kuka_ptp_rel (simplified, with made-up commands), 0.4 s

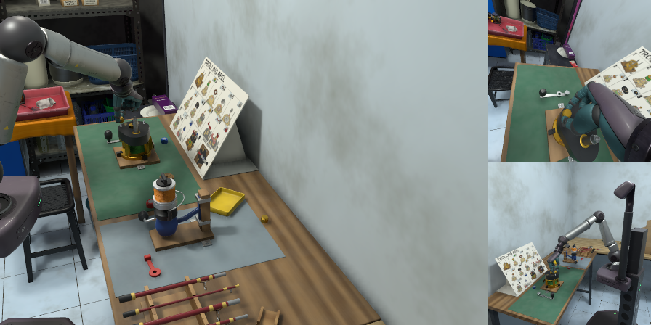R joints -13 26 43 99 17 33 -34, 324 439 144, -24 7 -97, 27 96 0, 6, tips 15 32 124, 16 61 125, 7 45 63, -10 43 56, -22 41 51. Torso joints 575. Base. Camera 639 -1053 794, 5 88 -48, 100 -5 3

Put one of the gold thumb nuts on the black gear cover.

PTP_REL {A1 -0.85, A2 0.62, A3 -0.73, A4 0.64, A5 -0.74, A6 -1.40, A7 0.48}
GRIP(0.0)
